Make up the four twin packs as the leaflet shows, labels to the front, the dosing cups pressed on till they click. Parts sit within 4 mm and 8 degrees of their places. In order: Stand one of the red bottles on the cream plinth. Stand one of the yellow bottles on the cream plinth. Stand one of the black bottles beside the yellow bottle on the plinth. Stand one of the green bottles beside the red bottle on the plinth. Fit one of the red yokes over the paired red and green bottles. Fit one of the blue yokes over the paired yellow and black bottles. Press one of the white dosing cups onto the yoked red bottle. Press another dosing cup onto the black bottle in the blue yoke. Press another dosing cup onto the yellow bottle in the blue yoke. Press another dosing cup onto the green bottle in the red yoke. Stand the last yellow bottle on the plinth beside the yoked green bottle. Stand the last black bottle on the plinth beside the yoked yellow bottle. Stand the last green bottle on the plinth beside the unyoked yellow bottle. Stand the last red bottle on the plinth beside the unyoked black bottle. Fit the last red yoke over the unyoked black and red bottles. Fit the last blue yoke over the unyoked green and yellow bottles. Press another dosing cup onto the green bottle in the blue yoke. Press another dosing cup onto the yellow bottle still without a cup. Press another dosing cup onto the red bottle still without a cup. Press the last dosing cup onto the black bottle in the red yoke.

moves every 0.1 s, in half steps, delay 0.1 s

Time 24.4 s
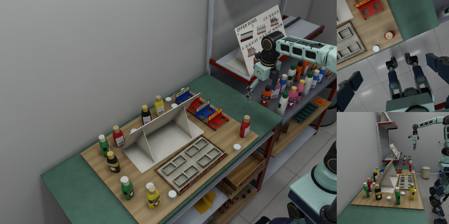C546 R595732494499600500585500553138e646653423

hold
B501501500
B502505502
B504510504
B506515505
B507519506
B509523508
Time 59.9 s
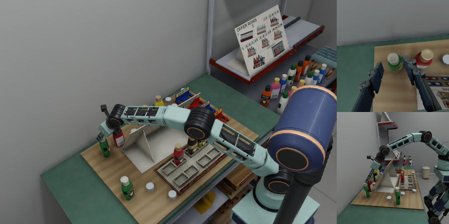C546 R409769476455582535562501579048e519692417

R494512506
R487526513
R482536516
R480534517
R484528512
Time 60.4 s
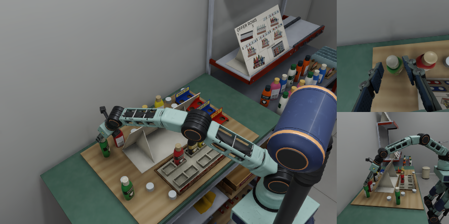C546 R406775478455582535562501578048e517697419

R489520509
R493510504
hold
hold
hold
R500500500500502500460
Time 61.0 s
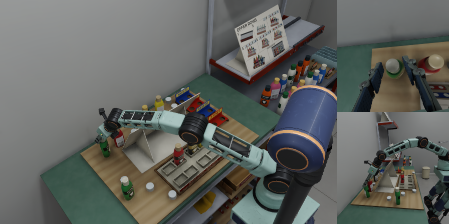C546 R404778480455582535562501579048e514703421

R500500500500502500460
R500500500500500500460
R500500500500500500460
hold
hold
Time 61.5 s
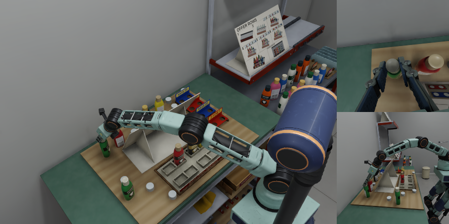C546 R404778480455582535563501578029e514703420

R503492498
R506474494500502500500
R514464477499508498500
R532470452498516497500
R546478434498522497500
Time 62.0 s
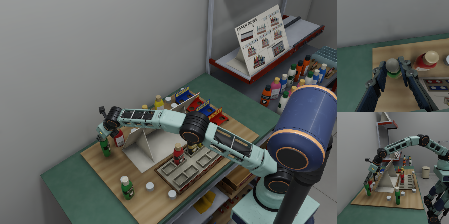C546 R406774477457583537566501575029e515700418

R559482424497524495500
R565484422493524493500
R568484423493524493500
R570484426494524494500
R575484428494524494500
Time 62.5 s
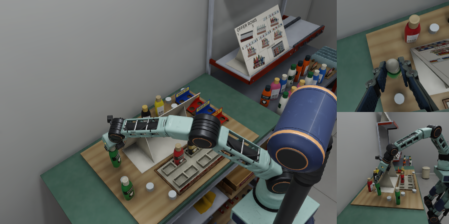C546 R422769456469586541580501560029e522684400

R580486436494526494500
R588488445495526496500
R595490460496526498500
R600494478499526498500
R603498495502528499500
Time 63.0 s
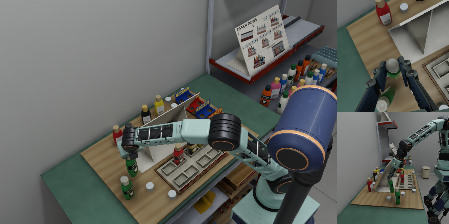C546 R448766442481588544593501538029e538669386

R603500507506528499500
R602500517507526500500
R602500524509526499500
R597500527509524499500
R584502526510520501500
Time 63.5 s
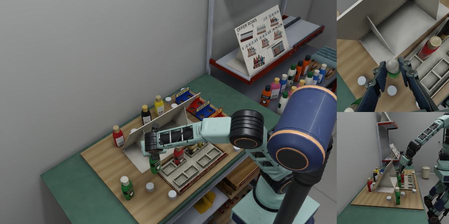C546 R473767445490585552599501517029e549663382

R564506519509516499500
R543510513506512499500
R521510508
R509504504502502499500
R503500501
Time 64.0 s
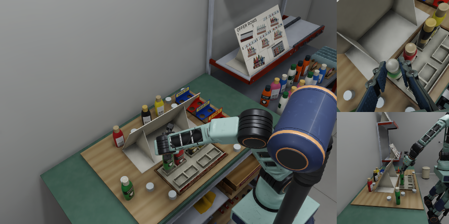C546 R486769449496582557600500507029e554661380

hold
hold
R498514501e485508488
R498528501
R500532500
